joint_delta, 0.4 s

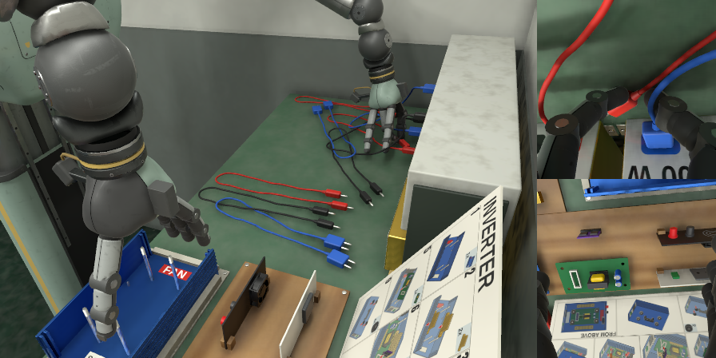R joints 123 50 -124 117 -74 15 62, 474 -281 215, 0 0 -100, 0 100 0, 126, tips 0 -75 145, 23 74 147, 0 74 147, -23 74 147. L joints 77 61 -100 75 -47 1 0, 622 453 21, 32 -12 -94, 26 97 -3, 12, tips 0 24 145, 23 -102 129, 0 -6 147, -23 -100 132. Torso joints 778. Base. Camera 759 -522 567, -38 73 -57, 91 42 -7

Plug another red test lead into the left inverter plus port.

R500501500501500500500500 L488535513579500443573488t500476490i500504504m500533478r500501500 B500500500
